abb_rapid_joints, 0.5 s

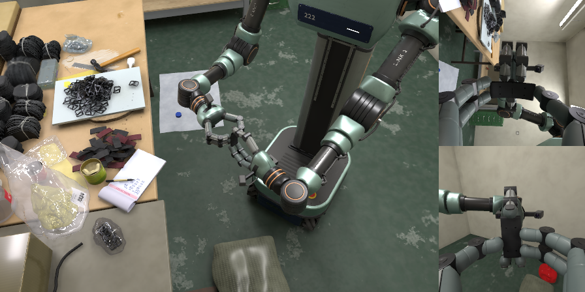R joints 9 11 91 97 -72 10, 540 -78 223, 31 95 0, 95 -31 2, 19, tips 0 -19 129, 12 17 130, -12 17 129. L joints 42 -9 42 82 -102 83, 542 -71 223, -32 -95 -1, -2 0 100, 57, tips 0 38 145, 12 -36 147, -12 -36 147. Torso joints 704. Camera 1045 251 985, -48 -37 -80, -57 82 -3
T_ROB_R: MoveAbsJ [9.2,10.6,91.5,96.9,-72.2,9.6], vmax, fine, tool0;
T_ROB_R: g_MoveTo 19.4;
T_ROB_R: Set_thumb [0.0,-19.0,128.6];
T_ROB_R: Set_index [11.5,17.5,129.5];
T_ROB_R: Set_middle [-11.5,17.4,129.3];
T_ROB_L: MoveAbsJ [42.3,-8.6,41.5,81.7,-102.0,82.8], vmax, fine, tool0;
T_ROB_L: g_MoveTo 56.7;
T_ROB_L: Set_thumb [0.0,37.8,145.3];
T_ROB_L: Set_index [11.5,-36.0,146.6];
T_ROB_L: Set_middle [-11.5,-36.0,146.6];
Set_torso [703.8];

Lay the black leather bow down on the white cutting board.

T_ROB_R: g_MoveTo 4.1;
T_ROB_R: Set_thumb [0.0,-14.4,126.8];
T_ROB_R: Set_index [11.5,14.4,128.8];
T_ROB_R: Set_middle [-11.5,14.2,128.5];
T_ROB_L: MoveAbsJ [42.3,-8.6,41.6,81.7,-102.0,82.8], vmax, fine, tool0;
T_ROB_L: g_MoveTo 42.1;
T_ROB_L: Set_thumb [0.0,22.9,142.5];
T_ROB_L: Set_index [11.5,-24.1,144.7];
T_ROB_L: Set_middle [-11.5,-24.1,144.7];
